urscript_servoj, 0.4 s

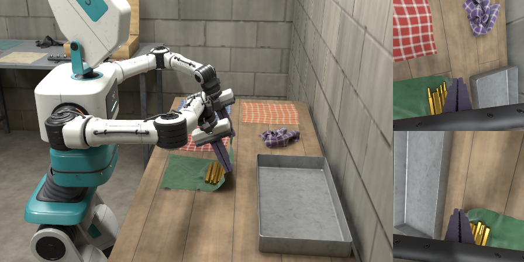R joints 95 14 -96 95 70 -84 -2, 530 -16 100, 41 -4 -91, -91 9 -41, 2. L joints 95 49 -92 106 74 -76 -36, 554 213 124, 41 -4 -91, 91 -8 41, 2. Torso joints 332. Base. Camera 432 -1441 876, -1 91 -41, 100 1 0
servoj([1.6592, 0.2466, -1.6739, 1.6552, 1.2282, -1.4600, -0.0320]) # right
rq_move(250) # right
servoj([1.6534, 0.8560, -1.5983, 1.8464, 1.2980, -1.3314, -0.6362]) # left
rq_move(252) # left
set_torso([0.332])
set_base([0.000, 0.000, 0.0000])

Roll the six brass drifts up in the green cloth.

servoj([1.6578, 0.2537, -1.6817, 1.7290, 1.1977, -1.4758, 0.0362]) # right
rq_move(248) # right
servoj([1.6439, 0.9010, -1.6000, 1.9367, 1.2629, -1.3289, -0.5854]) # left
rq_move(249) # left
set_base([0.000, 0.000, 0.0001])
